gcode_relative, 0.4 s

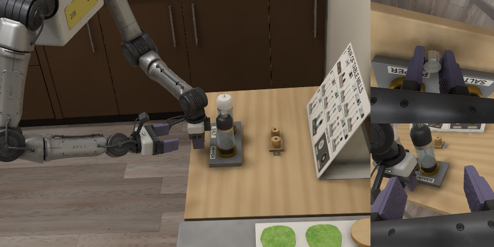R 365 -115 1016, 76 62 -18, 63 -78 0, 80. L 401 39 883, 0 0 -100, -27 96 0, 24. Base. Camera 998 -1519 2127, -31 76 -57, 95 30 -11

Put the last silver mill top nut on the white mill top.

T1 G91 G1 X6.9 Y42.9 Z-3.0 A-0.2 B-0.2 C0.8 S79.6
T2 G91 G1 X4.1 Y6.5 Z85.6 A-0.3 B-0.2 C11.3 S13.9
